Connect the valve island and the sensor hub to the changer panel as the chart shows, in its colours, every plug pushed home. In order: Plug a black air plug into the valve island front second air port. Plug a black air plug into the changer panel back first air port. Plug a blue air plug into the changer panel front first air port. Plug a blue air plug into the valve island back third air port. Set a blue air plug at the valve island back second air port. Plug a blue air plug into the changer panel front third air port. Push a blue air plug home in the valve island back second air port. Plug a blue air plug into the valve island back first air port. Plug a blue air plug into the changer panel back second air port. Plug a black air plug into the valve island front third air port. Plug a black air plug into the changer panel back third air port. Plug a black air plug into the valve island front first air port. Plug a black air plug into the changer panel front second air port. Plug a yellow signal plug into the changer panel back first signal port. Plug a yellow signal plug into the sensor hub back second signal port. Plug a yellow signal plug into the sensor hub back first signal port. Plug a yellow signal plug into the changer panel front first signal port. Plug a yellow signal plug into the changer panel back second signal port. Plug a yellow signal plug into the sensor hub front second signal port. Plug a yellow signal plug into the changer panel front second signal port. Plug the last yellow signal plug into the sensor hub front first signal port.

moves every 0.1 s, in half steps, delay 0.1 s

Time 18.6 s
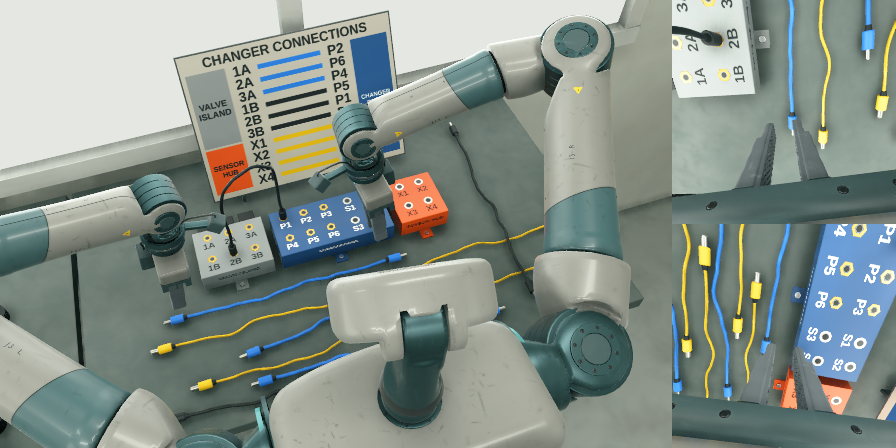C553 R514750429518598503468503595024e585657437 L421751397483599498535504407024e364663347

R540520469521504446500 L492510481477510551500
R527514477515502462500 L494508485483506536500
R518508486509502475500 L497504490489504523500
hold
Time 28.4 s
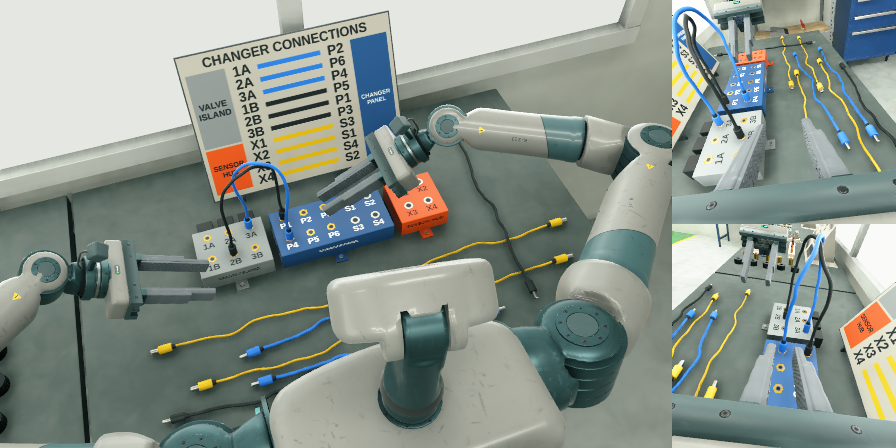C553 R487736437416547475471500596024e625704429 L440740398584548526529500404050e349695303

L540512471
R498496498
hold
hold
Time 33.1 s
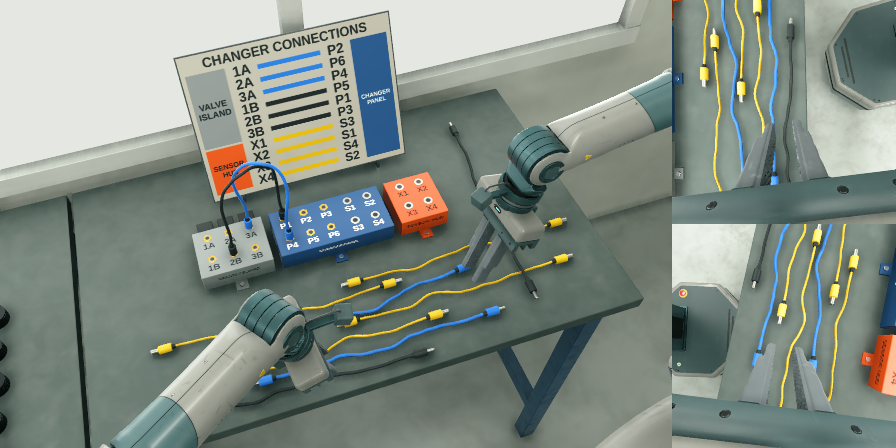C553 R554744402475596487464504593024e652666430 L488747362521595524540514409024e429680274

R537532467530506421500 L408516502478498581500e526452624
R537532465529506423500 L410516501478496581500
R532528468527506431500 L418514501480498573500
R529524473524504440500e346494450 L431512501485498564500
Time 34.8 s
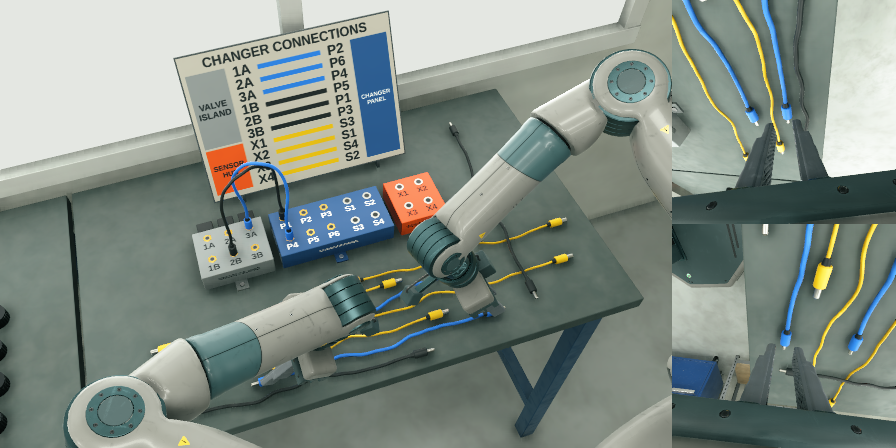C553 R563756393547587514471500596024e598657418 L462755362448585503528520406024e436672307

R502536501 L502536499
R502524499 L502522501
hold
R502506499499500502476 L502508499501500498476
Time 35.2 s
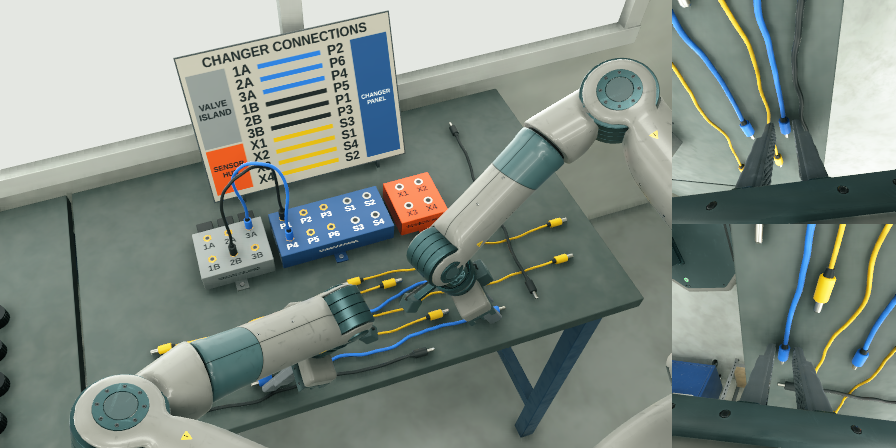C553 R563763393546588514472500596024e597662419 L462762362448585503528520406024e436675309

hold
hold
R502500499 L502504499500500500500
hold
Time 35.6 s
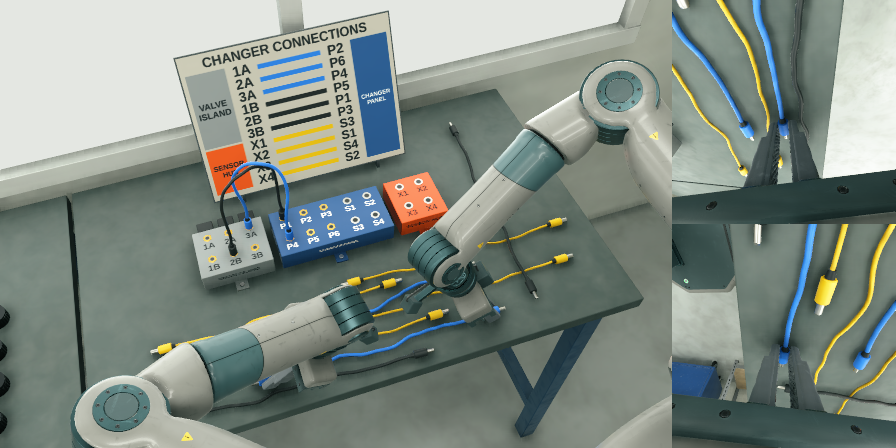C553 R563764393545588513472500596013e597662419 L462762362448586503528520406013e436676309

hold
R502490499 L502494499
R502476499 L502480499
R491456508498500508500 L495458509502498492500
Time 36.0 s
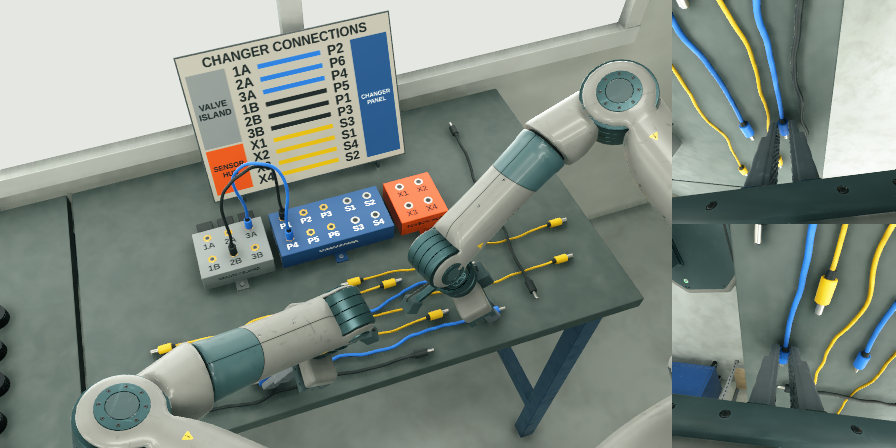C553 R563764393545588513472500596013e597662419 L462762362448585503528521406013e436676309

R470436523494500521500 L484432527510496480500
R446430540489500536500 L471422550517494463500
R423434556485500552500e600480529 L459424569523492450500
R409444567482500561500e609500534 L450432583530490442500
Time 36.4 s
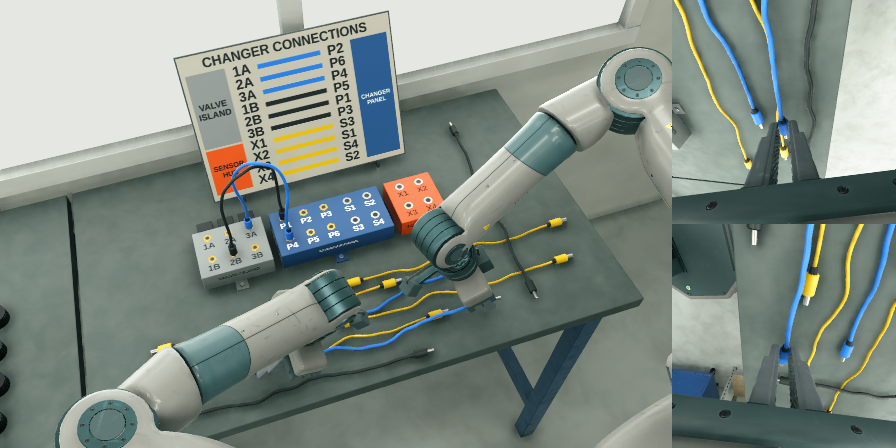C553 R559756395537592511471500596013e604657420 L460754366456590505532521408013e434672302

R401454575482500568500e610520537 L446440590531488436500
R398460576482500570500e608540538 L445446594534488435500
R396464576481500572500e599558538 L446452597534488435500
R394468575480500573500e590574535 L446458599536488435500
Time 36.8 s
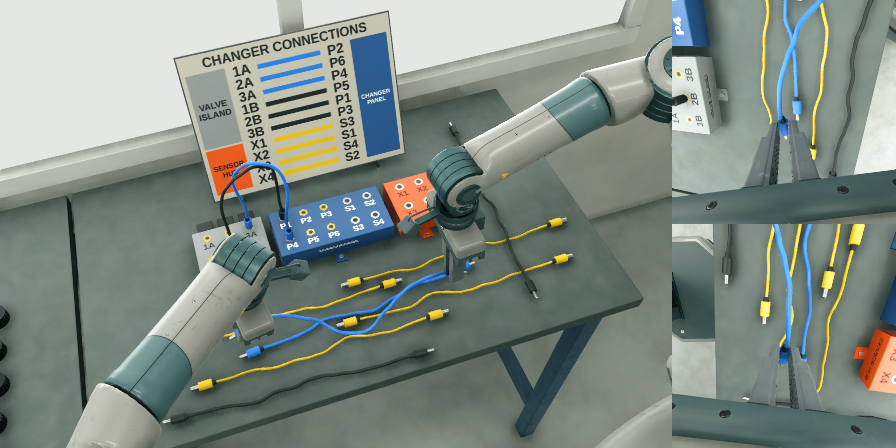C553 R544748406504600501471501596013e621659426 L451745379487598518545522413013e431674288

R394472577480500573500e578588531 L448462599536486435500
R392478577480500573500e565602527 L449468602534486433500
R392478577480500573500e551612524 L450472604534486433500
R391482574480500573500 L454478607534488433500
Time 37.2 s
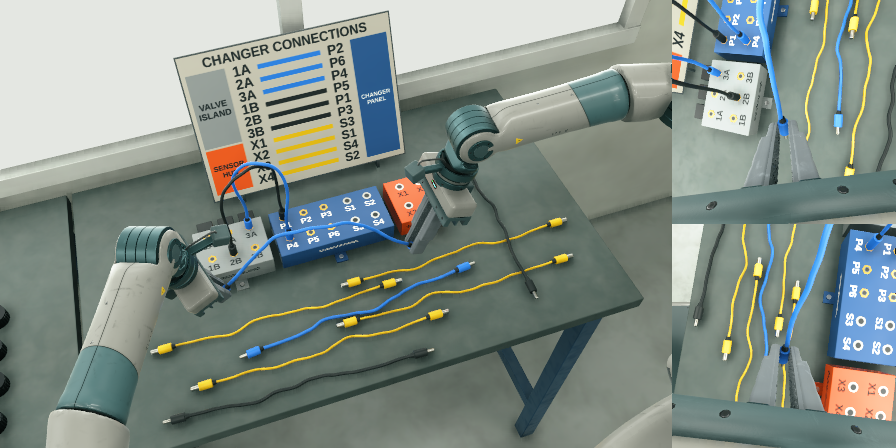C553 R526743418466593489471501596013e634671431 L443739395520591536558518421013e430680286

R389484574480500573500 L459482611534486435500
R387490571481502572500 L469492618534486435500
R384494568480502569500 L484504627533486437500
R396502555482502559500 L505518624528488448500
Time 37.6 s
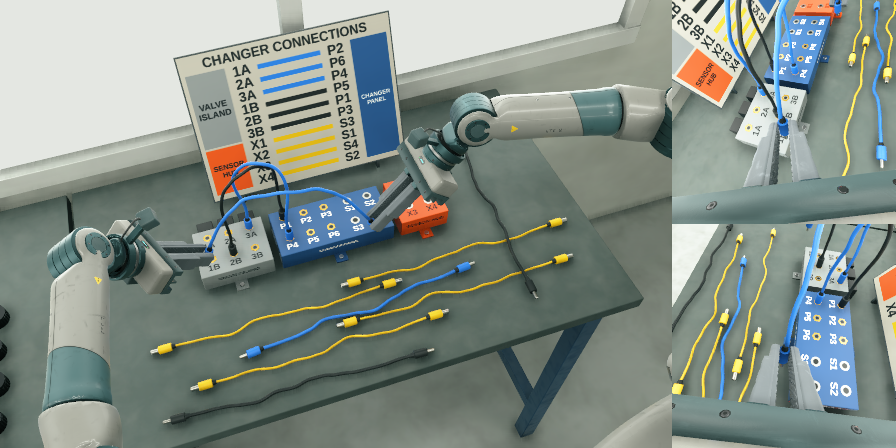C553 R510740428437575480470500595013e637690434 L436736410545574551567510426013e431690296

R415510535488502542500 L528534608519492464500
R442512514495502526500 L544538584510496480500
R465508500 L542530554505498491500
hold
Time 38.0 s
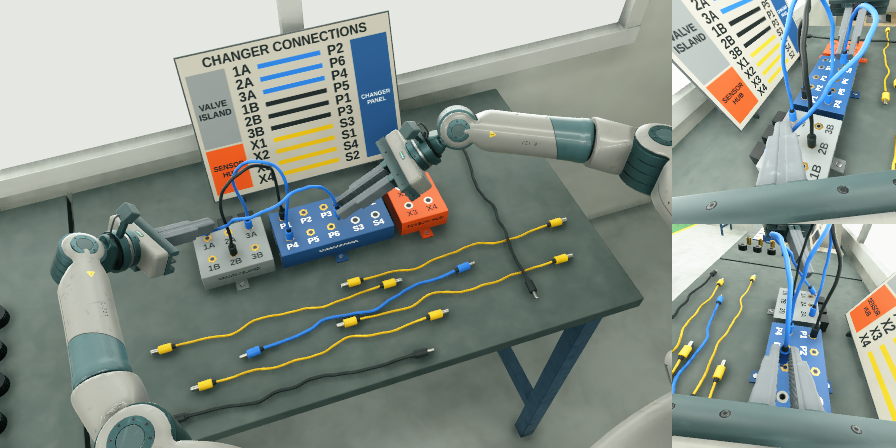C553 R494741438418552474470501595013e631709432 L435739429559551563573501431000e436701312

hold
hold
hold
R502498499 L502496499
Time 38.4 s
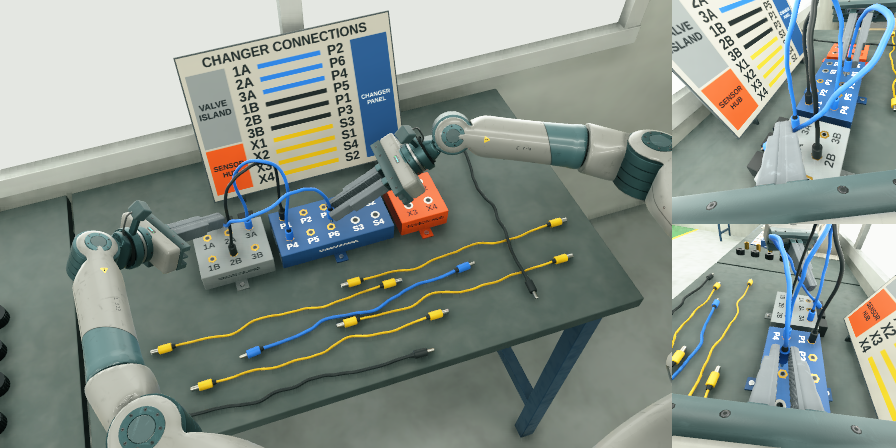C553 R491742437417549475471500596013e630710431 L439742434560549564573500432000e438703315

hold
R504496499 L501494496500500500524
L495490488
R508494500 L485480475
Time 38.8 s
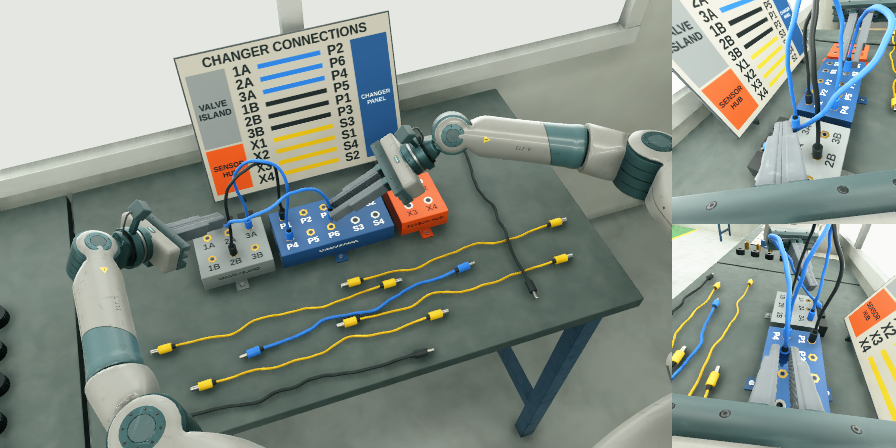C553 R491742437417549475471500596013e630710431 L439742434560549564573500432012e438703315

R515490500 L465462448
R520486502 L455446420
R526482504 L471442387
R528482504 L502448365
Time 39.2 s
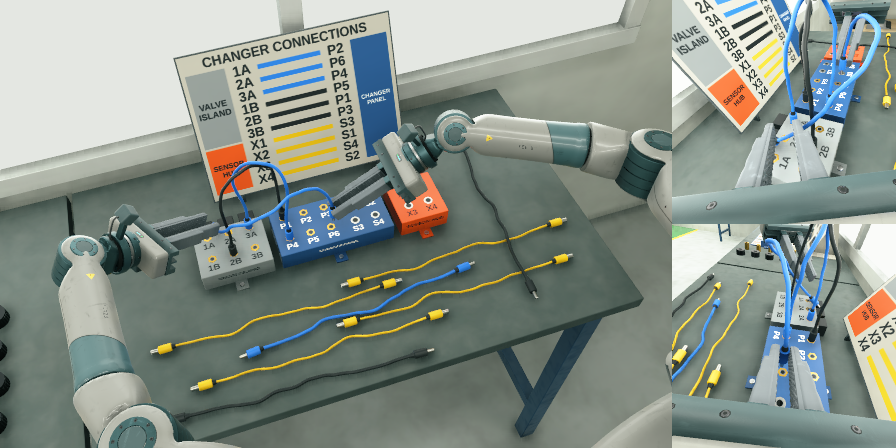C553 R492741438417549475471500596013e631710432 L435739430560549564573500432024e435701310

R522486502 L544464357
R511494499499500502500 L579480361e473484329
R495504496 L595492376
R479514494 L596500395
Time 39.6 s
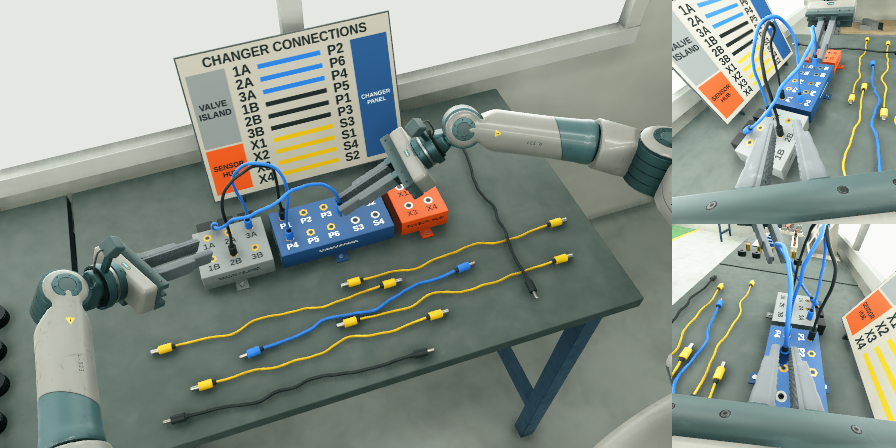C553 R496739438417549475471500596013e634709432 L437731407559549564574500432024e429698284

R473516492 L577504423
R476514491500502500500 L556504446
R485510494 L534502470
L519500485
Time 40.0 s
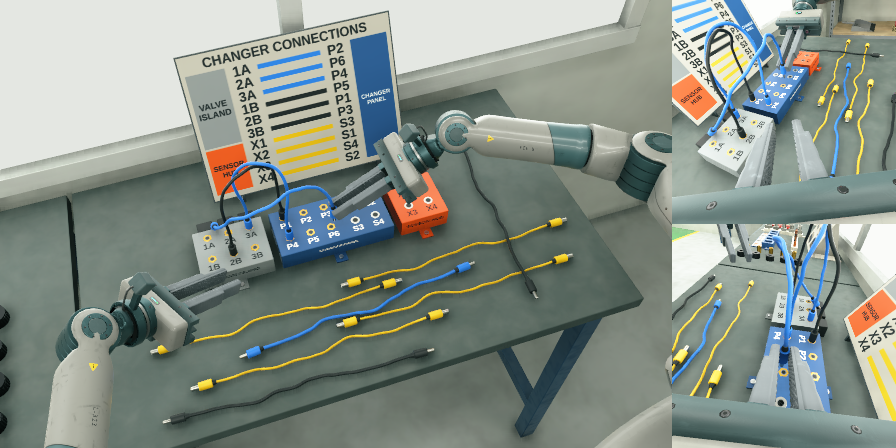C553 R492741437416548474471500596013e631711432 L449731394559549564574500432024e429697266

hold
hold
hold
R501504504499500502500
R500514508499500504500
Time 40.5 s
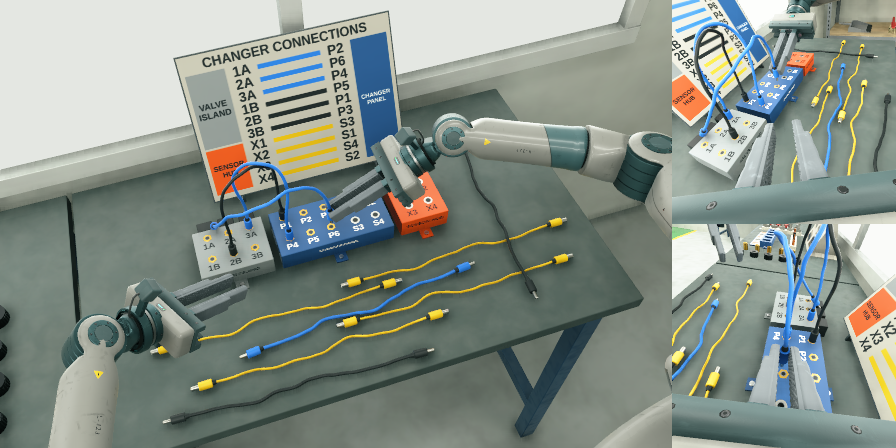C553 R491742437416548475471500596013e630711431 L452732391560549564573500432024e429697264

R500520508
R501524504
R502524501
R502524499
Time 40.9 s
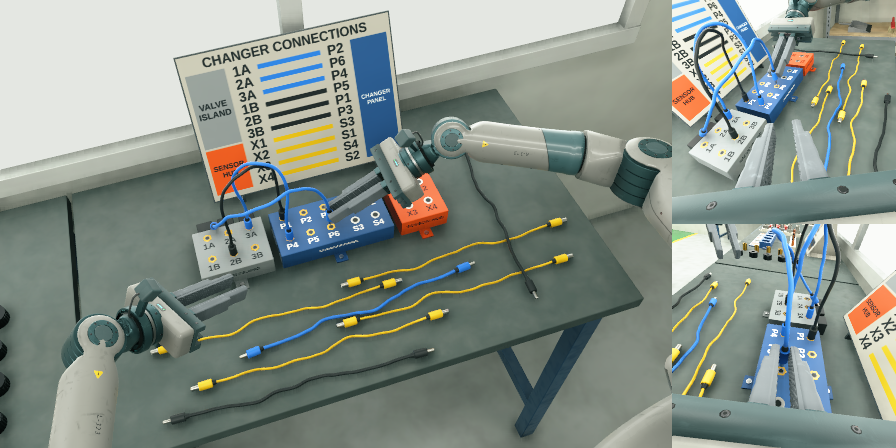C553 R490745438415547475471500596013e629715431 L452732391560549564573500432024e429697264

R502524499
R502526499
R502534499
R502536499
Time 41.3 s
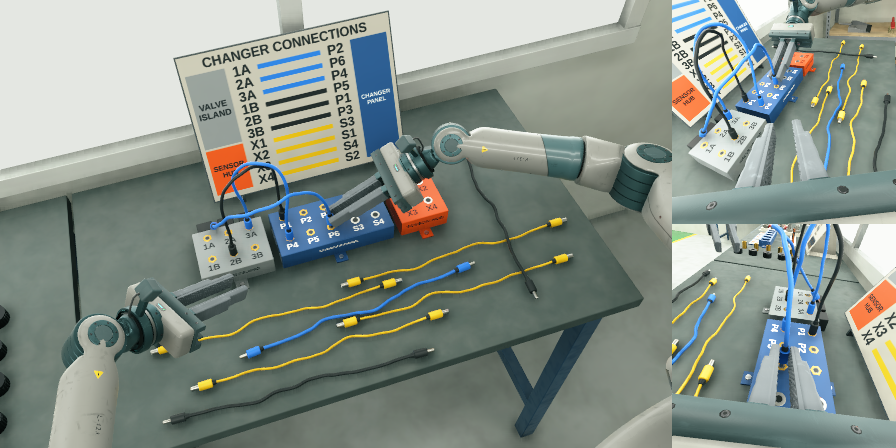C553 R490748438415546475472500596013e629717430 L452732391560549564573500432024e429697264

R502530499
hold
R502518499
R502504499
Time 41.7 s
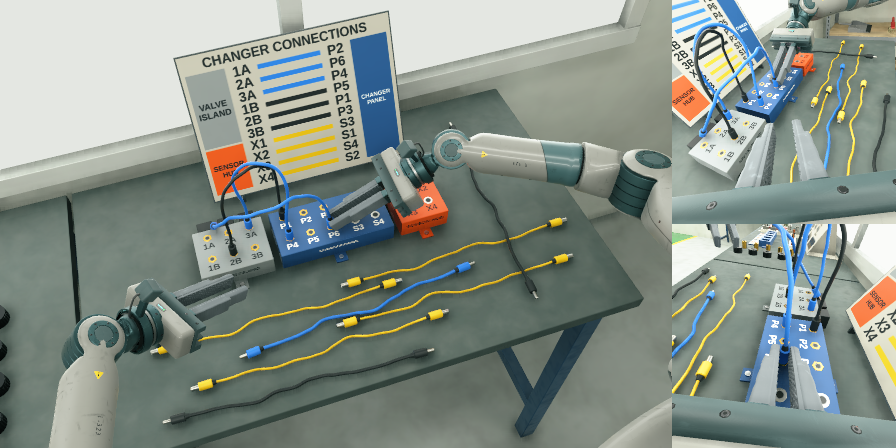C553 R490751438414545475472500596013e629720429 L452732391560549564573500432024e429697264

R502500499
R502496499
hold
hold
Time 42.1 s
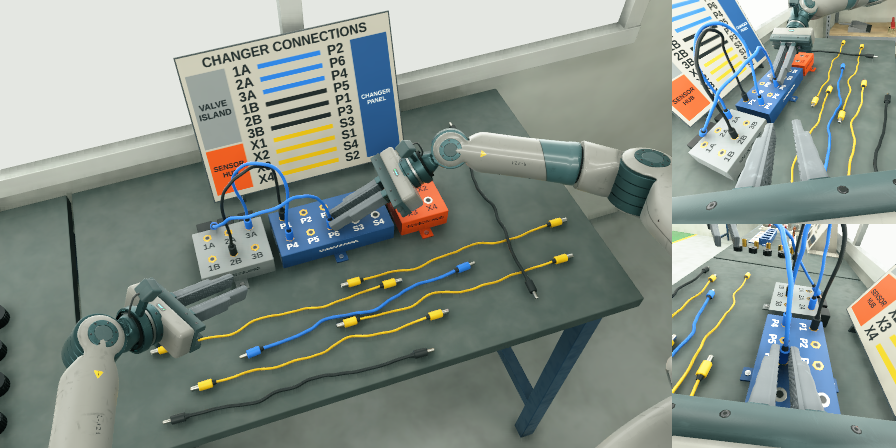C553 R490751438415546475471500596013e629719430 L452732391560549564573500432024e429697264

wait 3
R502494499
hold
hold
R502494499500500500511
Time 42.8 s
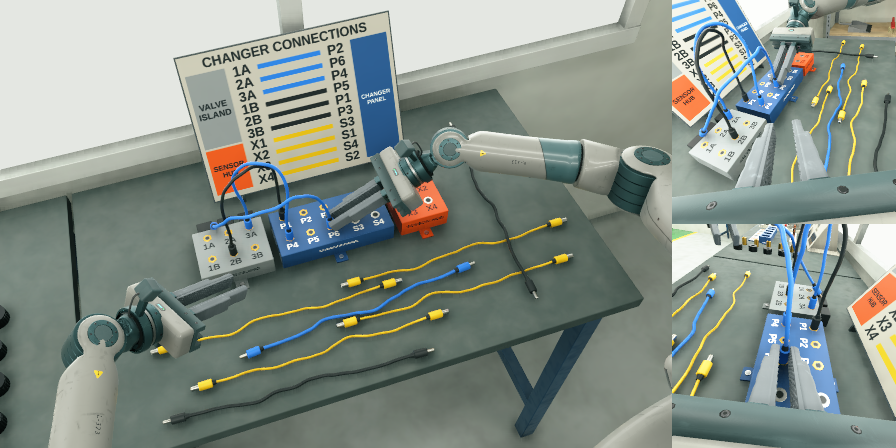C553 R490751438415547475471500596013e629718430 L452732391560549564573500432024e429697264

hold
hold
hold
R508498500
R518490503
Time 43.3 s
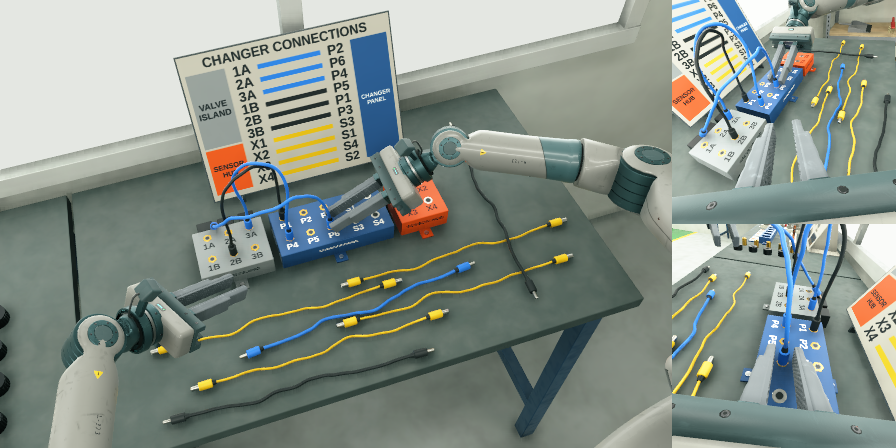C553 R490750438415547475471500596024e629718430 L452732391560549564573500432024e429697264

R539478509
R564462517
R587450522
R603440526
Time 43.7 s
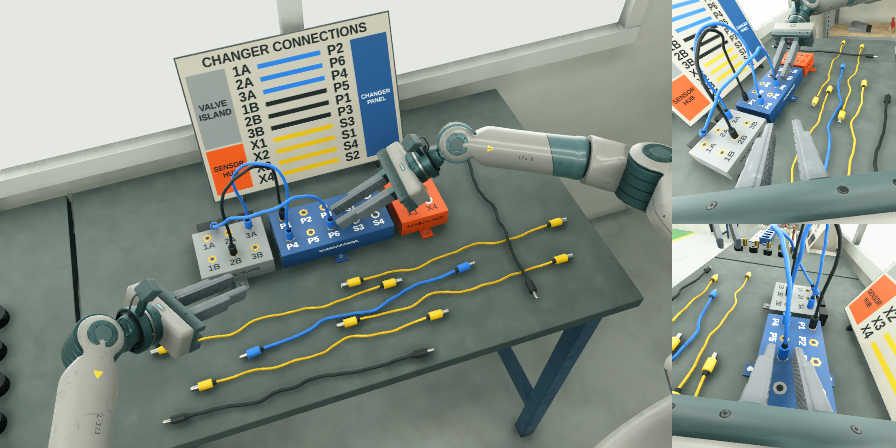C553 R494749439416547475472500596024e633717431 L452732391560549564573500432024e429697264

R605438525500498500526
R598442523
R580452517
R559466511
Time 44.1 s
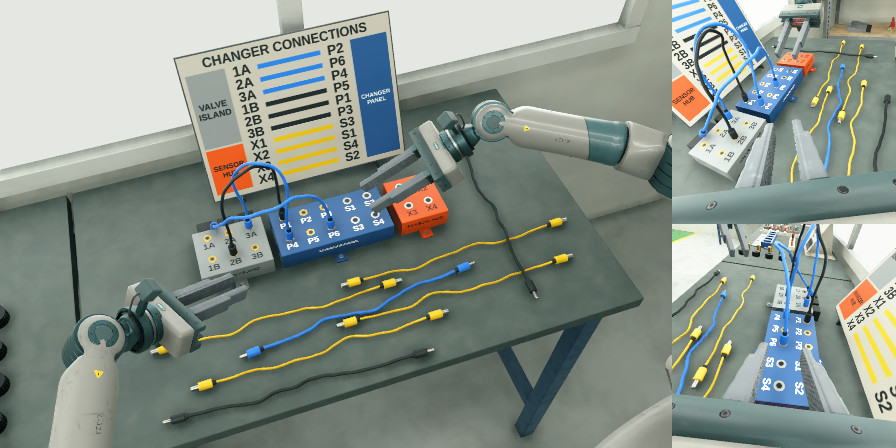C553 R511739444415547475472500596050e648712432 L452732391560549564573500432024e429697264

R538478505
hold
hold
hold
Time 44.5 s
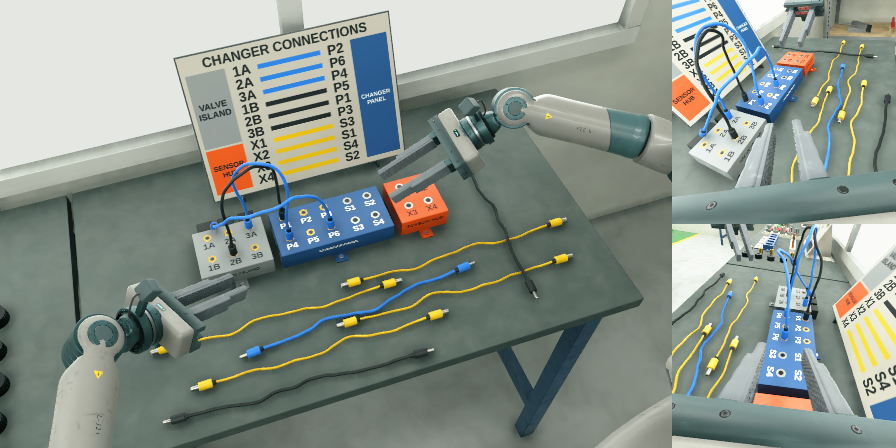C553 R518735446416547475471500596050e654711432 L452732391560549564573500432024e429697264

R504498499
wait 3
R502500499
hold
hold
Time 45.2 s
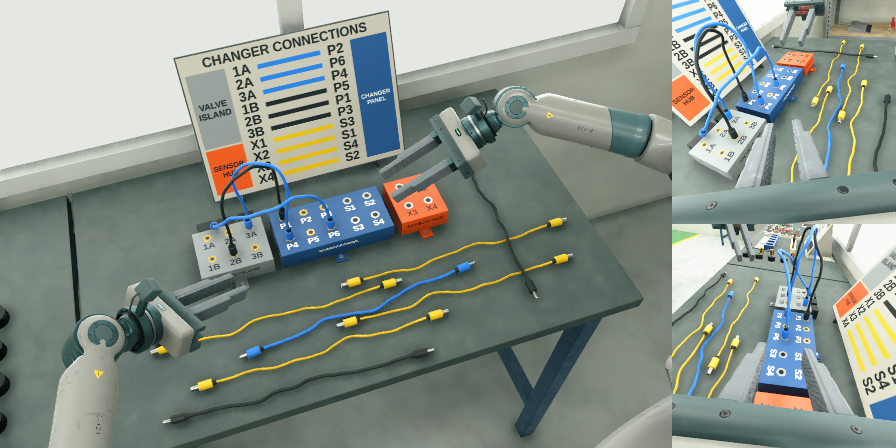C553 R519734446416547474471500596050e654711432 L452732391560549564573500432024e429697264

hold
B500501500
B501507495
B504519487
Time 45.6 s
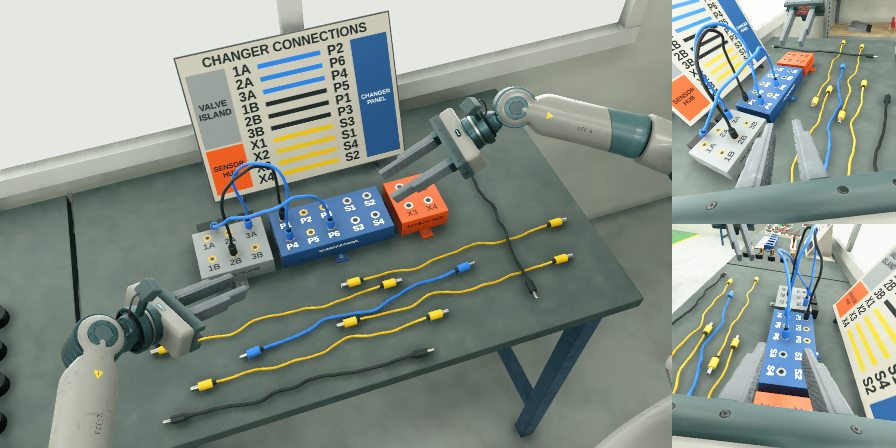C553 R519735446416547474471500596050e654711432 L452732391560549564573500432024e429697264

B507534478
B510546470
R493500496 B513555464
B514559461
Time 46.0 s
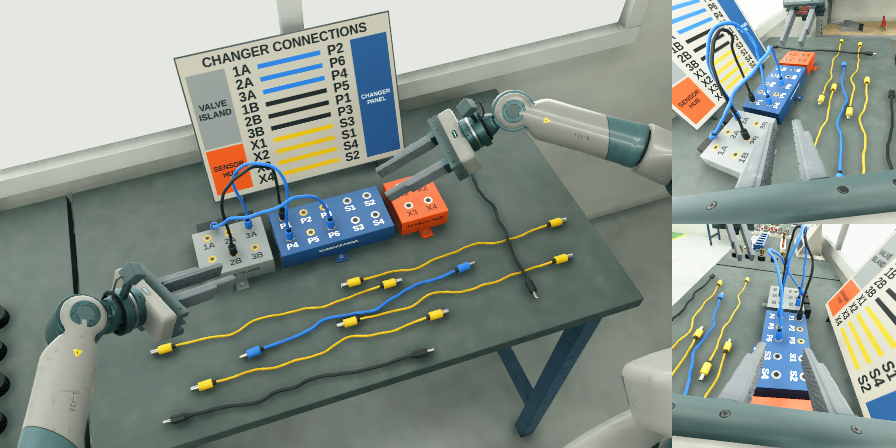C553 R516735447414547479477500597050e650711425 L447732396563549560569500428024e416697271

B514560460
B513557461
B512552465
B510542472
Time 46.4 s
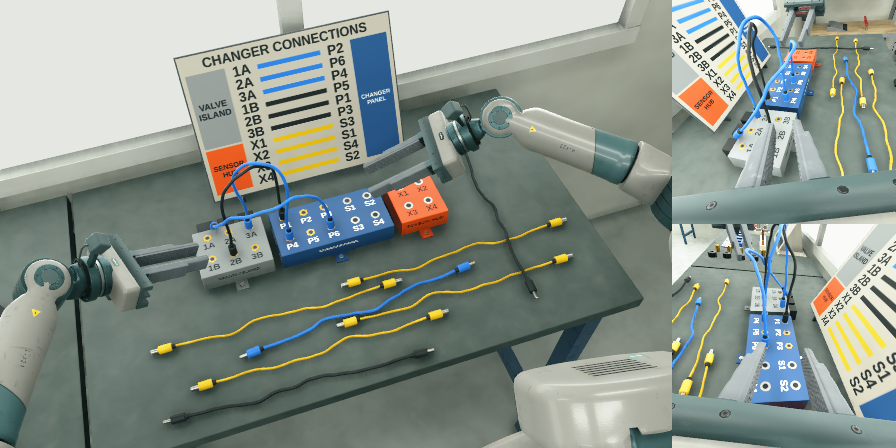C553 R509735450412547491489500599050e641711412 L434732409571549551559499419024e390697287

B507530480
B503516489
hold
hold
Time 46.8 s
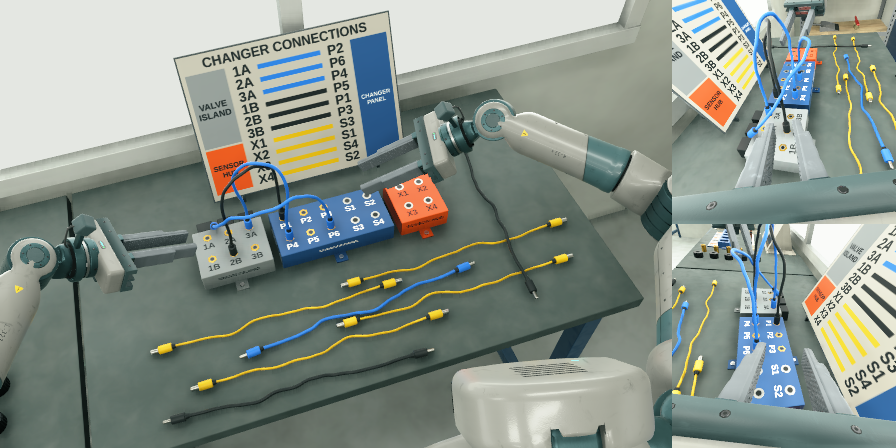C553 R507735452412548495494500600050e636711406 L429732414573549548555499416024e377697297

hold
hold
hold
hold
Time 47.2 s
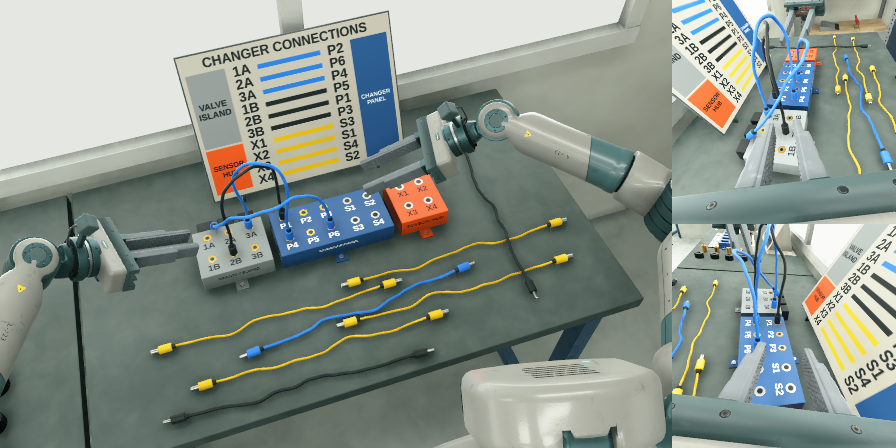C553 R507735452412547495494500600050e636711406 L430732414573549548555500416024e377697296

hold
hold
hold
hold
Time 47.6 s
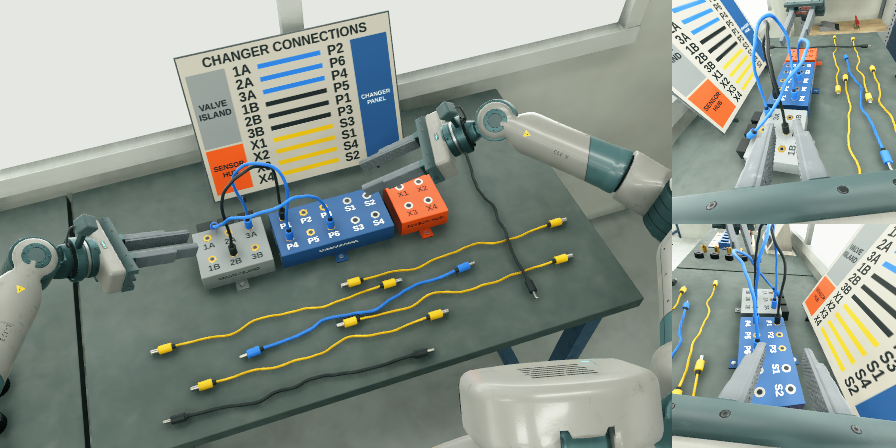C553 R507735452412547495494500600050e636711406 L430732414573549548555500416024e377697296

L502498502502506504504
L502498506504514508500
L501500514507528516500
L501502520511542525500
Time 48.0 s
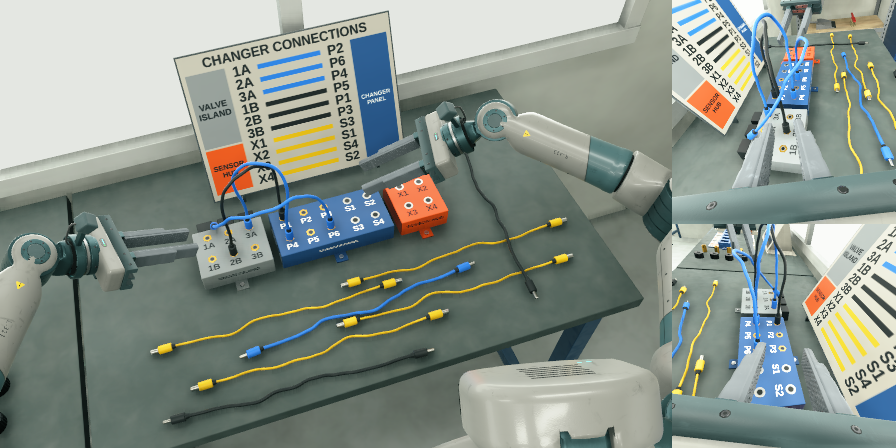C553 R507735452412547495494500600050e636711406 L430732415574550545551502414028e378697298

L501504526515554531500
L501506530516560535500
L500508532516564539500
L500508534516566539500
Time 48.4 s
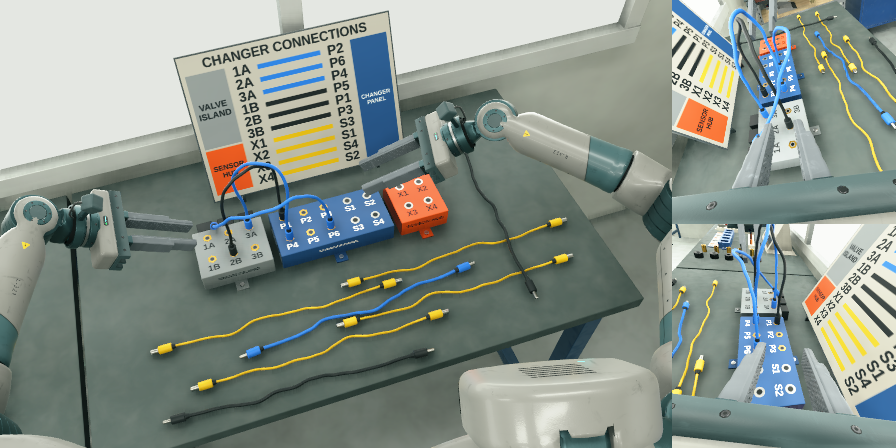C553 R507735452412547495494500600050e636711406 L429733419576559528523515404028e381697313

L504508536518568539500
Re496500502 L506510536518568539500e574466630
L510512537518568541500
L512514539518566541500
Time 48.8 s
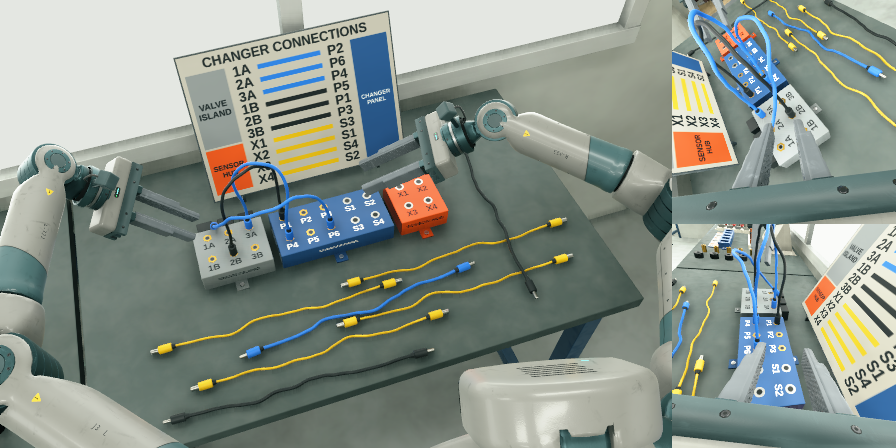C553 R507735452412547495494500600050e636711406 L429735425568573507483525405028e390693333

L514514539518566541500
L516516541518566539500
L514520539518568539500
L512520539518566537500
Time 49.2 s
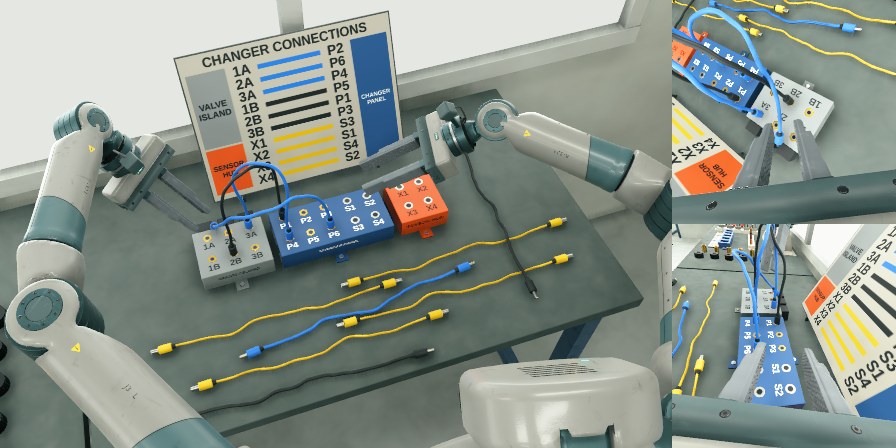C553 R507735452412547495494500600050e636710406 L431737431553584494449527418028e402688350

L506520534516562535500
L501516528515552529500
L497512520513540521500
L497508512509528514500
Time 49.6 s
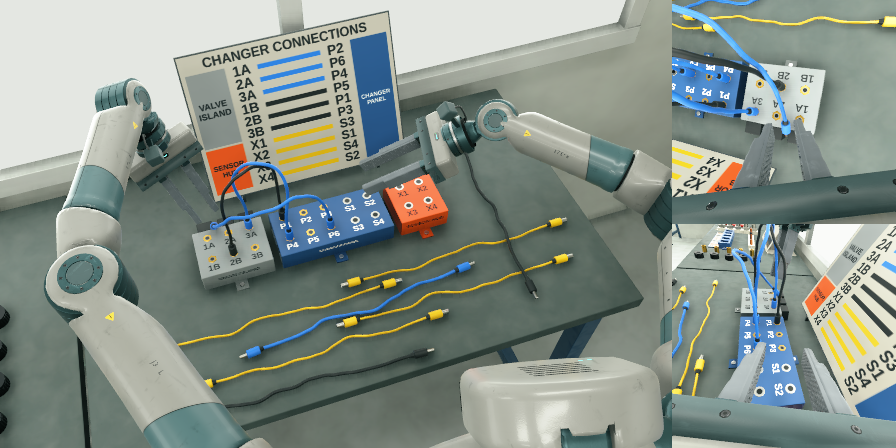C553 R507735452412547495494500600050e636710406 L432741437533593487420520443028e413685360

hold
hold
hold
hold
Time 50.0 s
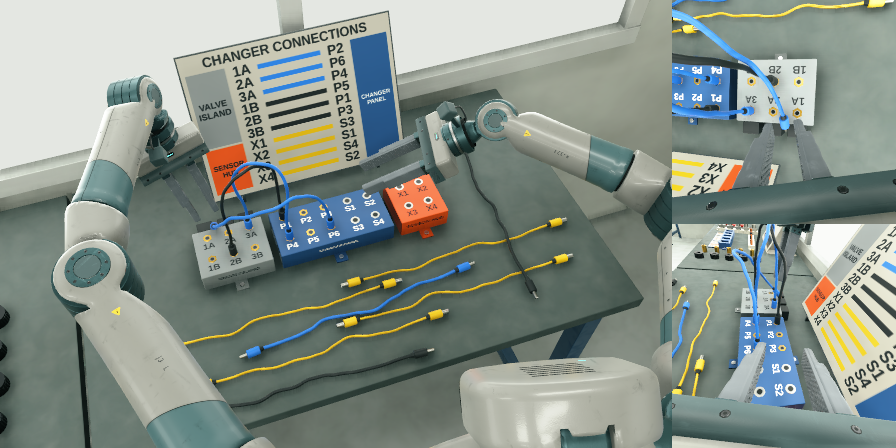C553 R507735452412547495494500600050e636710406 L431742439526596487413517454028e415684362

L504514496
L508528494502502500500
L512544493
L512546491
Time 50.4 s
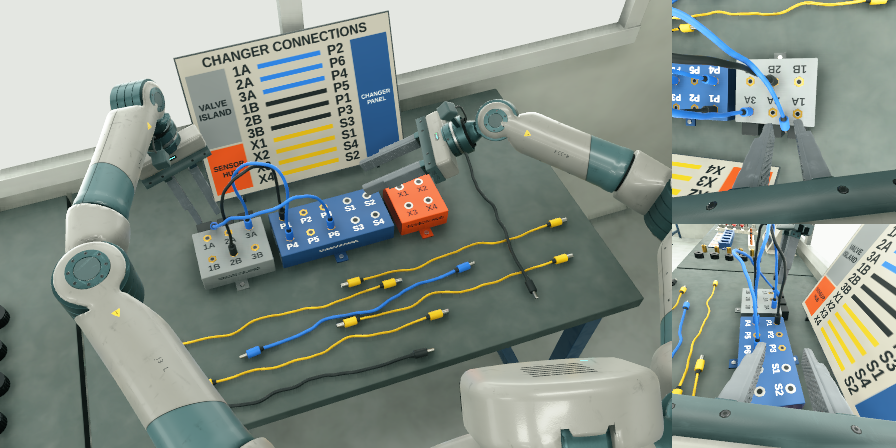C553 R508735452412547495494500600050e636710406 L432745439525596487412517455028e415685362

L510540491
L508528492
L506516494
L504506496500500500472
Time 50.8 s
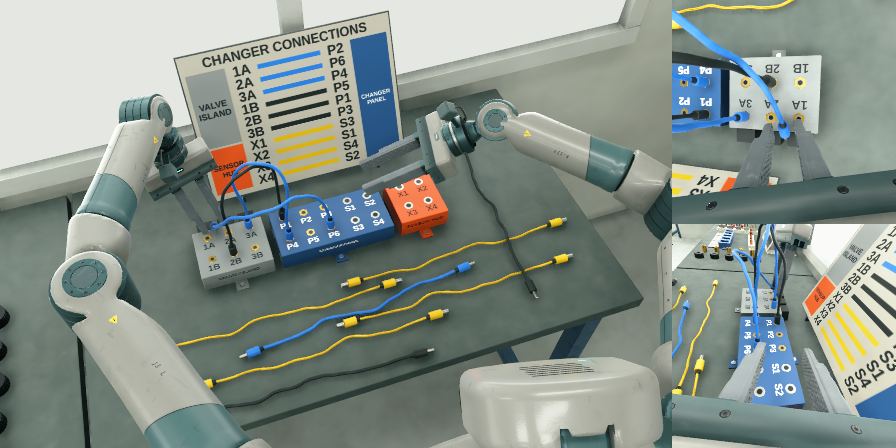C553 R507735452412547495494500600050e636710406 L434751438525596487412517455028e413689361

hold
hold
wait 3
L500496498
L502486498500498500500
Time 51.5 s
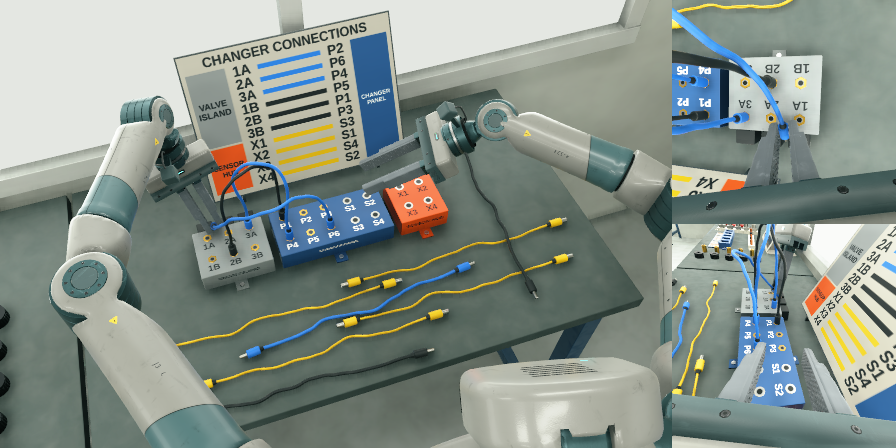C553 R507735452412547495494500600050e636710406 L434752438525596487412517455013e413689361

L502472496498494498500
L504460494493478490500
L506454492487462481500
L508458492481448473500
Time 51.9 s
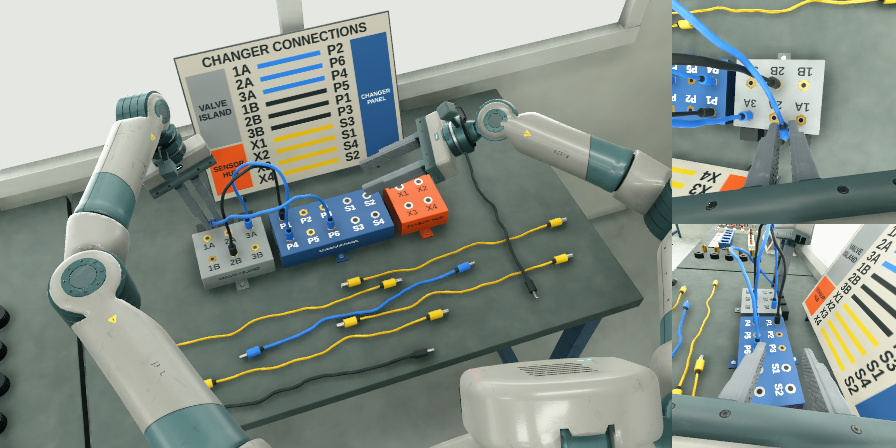C553 R507735452412547495494500600050e636710406 L434748438529595487416519450013e413688361

L508464492478440469500
L510472491476436467500
L510478491476434467500e477520481
L512482491476434467500e467524470
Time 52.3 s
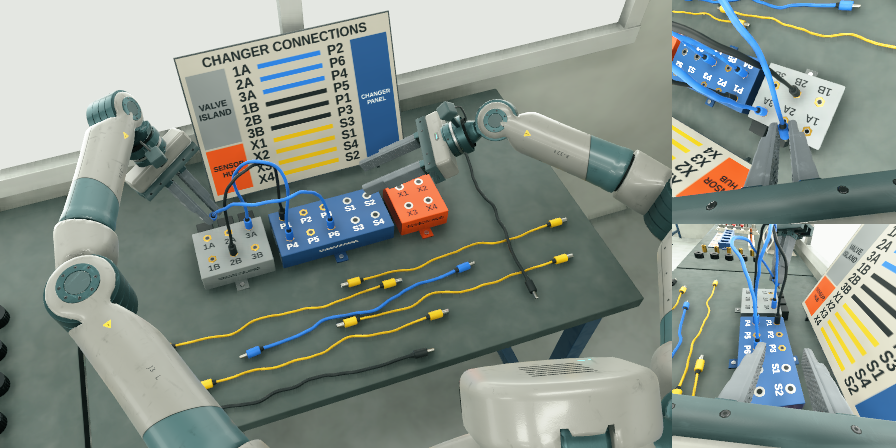C553 R507735452412547495494500600050e636710406 L435743437548587489440523423013e412689359

L512486491476434467500e458528460
L512490491476434465500e452536452
L512494493474434465500e451536442
L512496493476432465500
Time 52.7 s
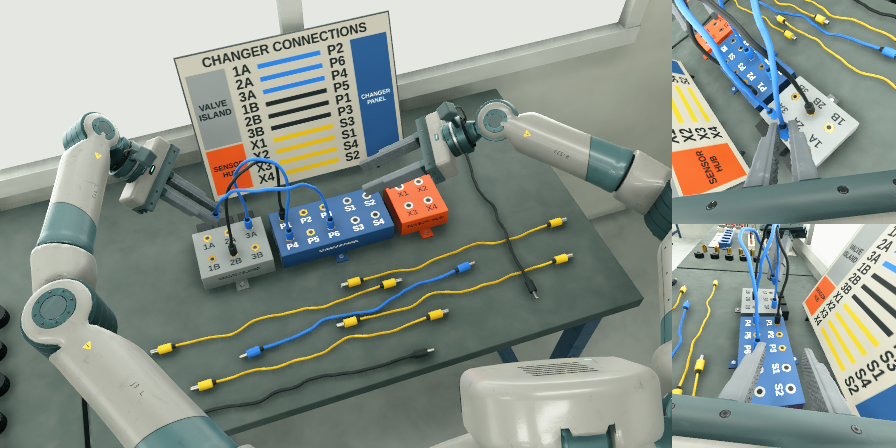C553 R507735452412547495494500600050e636710406 L437741436565576499476519405013e405693352

L514498495476434467500
L516500495478440469500
L516502497481448473500
L514504499487462479500
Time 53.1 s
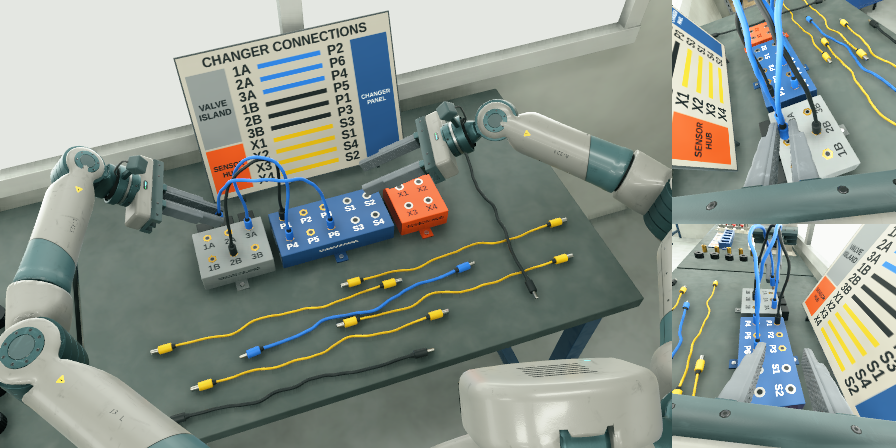C553 R507735452412547495494500600050e636710406 L439741435575564515514507401013e395698341

L512506499491474486500
L510504498
hold
hold
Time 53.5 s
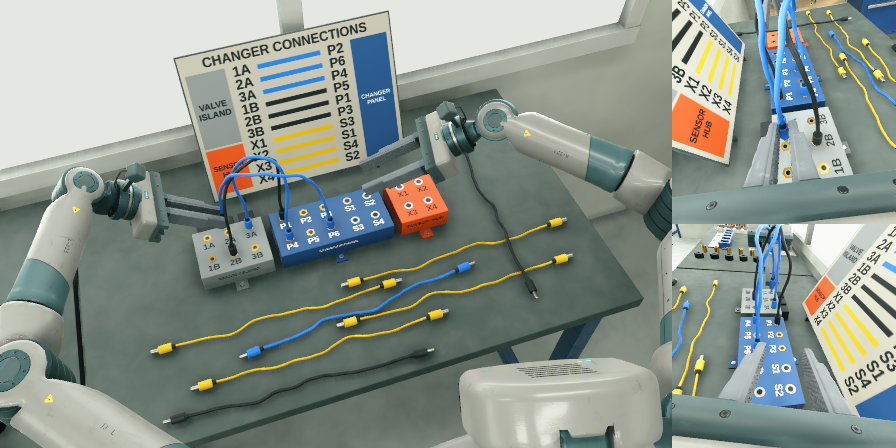C553 R507735452412547495494500600050e636710406 L441742435577559523528500404013e391701334

hold
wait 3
L500506502500500498500
L500516506500500496500
L500526506
